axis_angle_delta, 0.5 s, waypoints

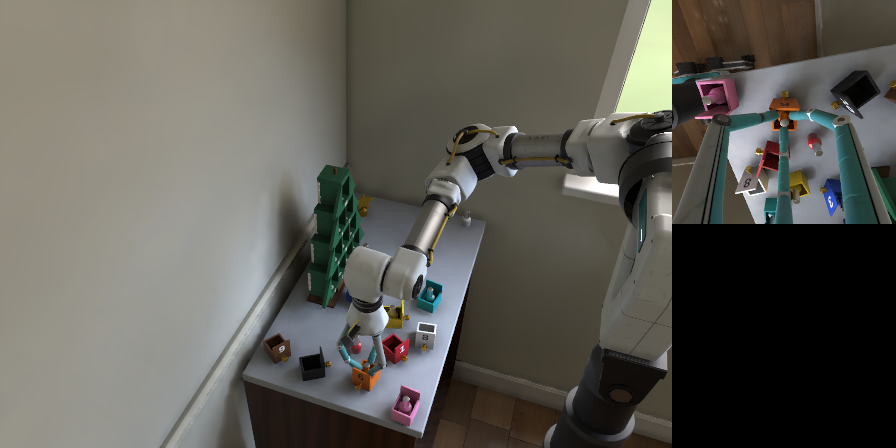R 459 -10 831, -1 0 -100, 78 -62 -1, 20, tips 0 -16 199, 14 8 199, -15 8 199. Base. Camera 210 759 1912, 29 -71 -64, -93 -37 -1

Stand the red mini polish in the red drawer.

position: -0.5 -3.2 3.2; rotation: 0.03 -0.10 0.99 7.3; gripper: 4.1; thumb: 0.0 -1.1 0.0; index: 1.0 0.5 0.0; middle: -0.9 0.5 0.0
base: 0.0 0.0 0.0
